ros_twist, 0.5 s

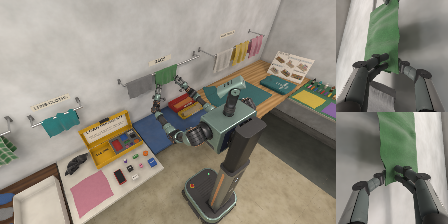R 766 -100 1182, 67 46 59, -65 -3 76, 11, tips 0 -14 146, 12 13 147, -12 13 147. L 759 92 1173, 65 -55 52, 64 3 -77, 12, tips 0 15 145, 12 -14 147, -12 -15 146. Base. Camera -386 718 2072, 62 -39 -69, -55 -83 -3

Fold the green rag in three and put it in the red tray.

right_twist: {linear: {x: 0.000, y: 0.000, z: 0.000}, angular: {x: 0.00, y: 0.00, z: 0.00}}
right_gripper: {position: 0.000}
right_thumb: {thumb_x: 0.000, thumb_y: 0.015, thumb_z: 0.000}
right_index: {index_x: 0.000, index_y: -0.014, index_z: 0.000}
right_middle: {middle_x: 0.000, middle_y: -0.014, middle_z: 0.000}
left_twist: {linear: {x: 0.000, y: 0.000, z: 0.000}, angular: {x: 0.00, y: 0.00, z: 0.00}}
left_gripper: {position: 0.000}
left_thumb: {thumb_x: 0.000, thumb_y: -0.014, thumb_z: 0.000}
left_index: {index_x: 0.000, index_y: 0.014, index_z: 0.000}
left_middle: {middle_x: 0.000, middle_y: 0.014, middle_z: 0.000}
cmd_vel: {linear: {x: 0.000, y: 0.000}, angular: {z: 0.000}}
